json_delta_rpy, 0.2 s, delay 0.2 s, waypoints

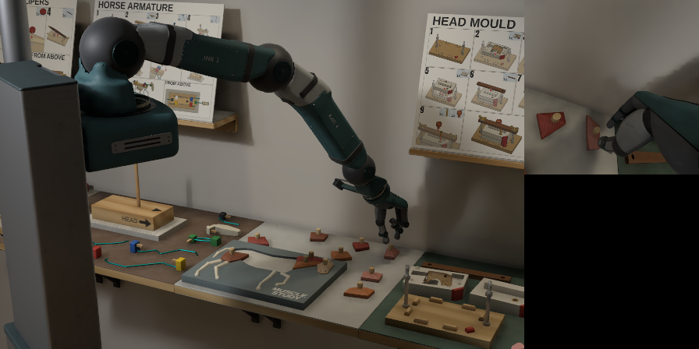R 759 37 56, 5 0 -100, 100 3 5, 10, tips 15 29 124, 15 65 125, 7 43 74. Camera -473 -1338 820, 50 80 -31, 84 -54 -2

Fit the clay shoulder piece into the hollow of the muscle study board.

{"arm": {"position": {"x": 0.8, "y": 0.7, "z": -2.3}, "rotation": {"roll": -0.2, "pitch": -0.2, "yaw": 0.6}, "thumb": {"thumb_x": 0.1, "thumb_y": -0.2, "thumb_z": 0.0}, "index": {"index_x": 0.7, "index_y": 0.0, "index_z": 0.0}, "middle": {"middle_x": -0.1, "middle_y": 0.2, "middle_z": -1.5}}}
